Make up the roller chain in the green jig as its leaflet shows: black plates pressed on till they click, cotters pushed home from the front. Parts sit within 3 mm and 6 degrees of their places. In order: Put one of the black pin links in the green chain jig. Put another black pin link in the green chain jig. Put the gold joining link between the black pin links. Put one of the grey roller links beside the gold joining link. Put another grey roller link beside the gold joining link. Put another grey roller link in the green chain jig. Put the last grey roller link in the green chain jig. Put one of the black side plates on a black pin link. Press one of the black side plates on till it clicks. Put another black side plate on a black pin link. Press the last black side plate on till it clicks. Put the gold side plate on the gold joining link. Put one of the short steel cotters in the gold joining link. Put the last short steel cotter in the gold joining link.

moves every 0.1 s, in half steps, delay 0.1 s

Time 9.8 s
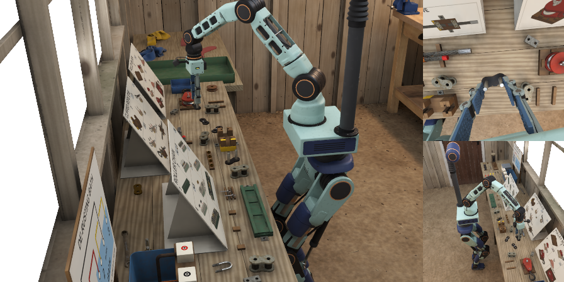C527 R477712776500600500472500596048e534602721

B494536500
B494537500
B494537500
B494538500
B494538500
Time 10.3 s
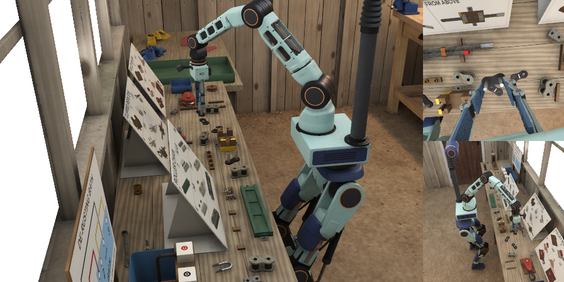C527 R482712756500600500472500596048e539602701

B494538499
B494537499
B494536500
B495533500
B495531500
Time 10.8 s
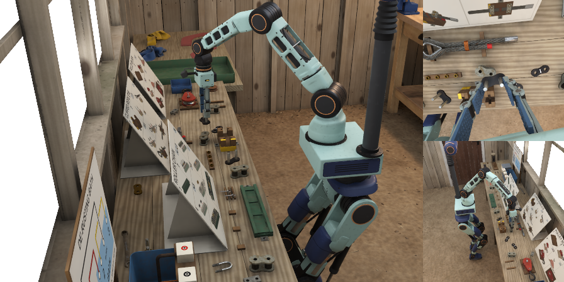C527 R487712737500600500473500596048e544602682

B495528500
B496525500
B497522500
B497518500
B497514500
